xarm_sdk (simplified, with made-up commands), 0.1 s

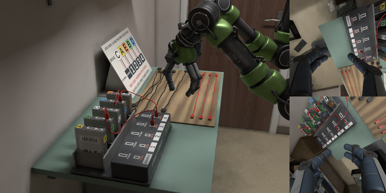R 468 27 322, 27 27 -93, -52 -77 -37, 32, tips 0 -25 146, 12 24 147, -12 24 146. L 447 195 291, -3 5 -100, 91 -41 -5, 50, tips 0 34 146, 12 -33 147, -12 -33 147. Base. Camera 309 1094 690, 25 -87 -43, -96 -27 -2
right.set_servo_cartesian([467.8, 27.4, 322.5, -158.0, -3.6, -35.6])
right.set_gripper_position(213)
right.move_thumb(0.0, -25.0, 145.7)
right.move_index(11.5, 23.6, 146.8)
right.move_middle(-11.5, 23.6, 146.4)
left.set_servo_cartesian([446.7, 195.0, 291.0, -177.4, -2.1, 65.8])
left.set_gripper_position(338)
left.move_thumb(0.0, 34.3, 145.8)
left.move_index(11.5, -33.1, 146.7)
left.move_middle(-11.5, -32.8, 146.8)
base.move(0.0, 0.0, 0.0)

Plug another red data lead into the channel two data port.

right.set_servo_cartesian([466.7, 30.0, 322.9, -158.0, -3.6, -35.6])
right.set_gripper_position(216)
right.move_thumb(0.0, -25.3, 145.8)
right.move_index(11.5, 23.7, 146.9)
right.move_middle(-11.5, 24.0, 146.5)
left.set_servo_cartesian([446.1, 197.3, 290.9, -177.4, -2.1, 65.7])
left.move_thumb(0.0, 34.4, 145.8)
left.move_index(11.5, -33.1, 146.6)
left.move_middle(-11.5, -32.7, 146.7)
base.move(0.0, -6.6, 0.0)
